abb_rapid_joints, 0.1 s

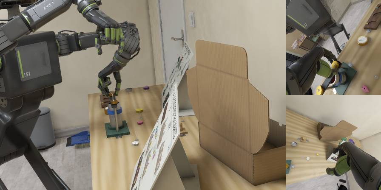R joints 108 17 -75 72 73 -91 38, 584 -60 351, -1 -10 -99, 97 22 -3, 39, tips 15 10 125, 15 83 125, 6 44 74, -10 41 66, -22 39 59. L joints 96 31 -96 86 131 -98 -107, 406 118 144, 0 -2 -100, 96 29 0, 21, tips 16 -28 124, 25 -65 126, 6 -63 125, -10 -43 56, -22 -42 51. Torso joints 390. Base. Camera 1442 -1027 525, -59 77 -25, 81 58 -10
T_ROB_R: MoveAbsJ [108.1,17.5,-75.2,72.4,72.9,-91.3,38.4], vmax, fine, tool0;
T_ROB_R: g_MoveTo 38.8;
T_ROB_R: Set_thumb [15.0,9.7,124.7];
T_ROB_R: Set_index [14.9,83.3,125.4];
T_ROB_R: Set_middle [6.2,43.8,74.1];
T_ROB_R: Set_ring [-9.8,40.6,65.9];
T_ROB_R: Set_little [-21.7,39.4,59.4];
T_ROB_L: MoveAbsJ [95.7,31.1,-96.3,85.9,130.9,-97.6,-107.4], vmax, fine, tool0;
T_ROB_L: g_MoveTo 21.2;
T_ROB_L: Set_thumb [15.5,-27.8,124.4];
T_ROB_L: Set_index [24.9,-64.6,126.3];
T_ROB_L: Set_middle [6.4,-63.4,125.1];
T_ROB_L: Set_ring [-10.5,-43.2,55.7];
T_ROB_L: Set_little [-21.9,-41.6,50.9];
Set_torso [389.8];
Set_base [0.0,0.0,0.0];

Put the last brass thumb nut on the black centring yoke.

T_ROB_R: MoveAbsJ [107.9,17.6,-75.3,72.9,72.8,-91.2,38.7], vmax, fine, tool0;
T_ROB_R: g_MoveTo 39.0;
T_ROB_R: Set_thumb [14.8,9.6,124.8];
T_ROB_R: Set_index [15.0,83.8,125.4];
T_ROB_R: Set_middle [6.3,43.9,74.2];
T_ROB_R: Set_ring [-9.8,40.5,65.7];
T_ROB_R: Set_little [-21.3,39.4,58.8];
T_ROB_L: MoveAbsJ [96.4,36.7,-97.4,90.2,132.8,-87.2,-93.9], vmax, fine, tool0;
T_ROB_L: g_MoveTo 31.6;
T_ROB_L: Set_thumb [15.5,-21.8,124.4];
T_ROB_L: Set_index [24.9,-72.6,126.4];
T_ROB_L: Set_middle [6.4,-70.4,125.1];
T_ROB_L: Set_ring [-10.5,-42.2,56.7];
T_ROB_L: Set_little [-22.0,-41.6,51.9];
Set_torso [391.6];
Set_base [0.1,-0.2,0.0];
